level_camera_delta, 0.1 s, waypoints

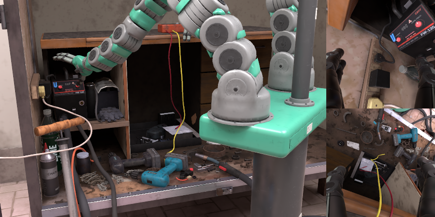R 154 137 1723, 0 100 0, -67 0 -74, 126, tips 0 -75 146, 12 74 147, -12 74 147. L -414 258 1558, -72 28 63, 49 85 20, 126, tips 0 75 145, 12 -74 147, -12 -74 147. Camera 1164, 0 27 96, 100 2 0

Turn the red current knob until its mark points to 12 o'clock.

R500500500 L482506517508499525500t500500500i500500500m500500500
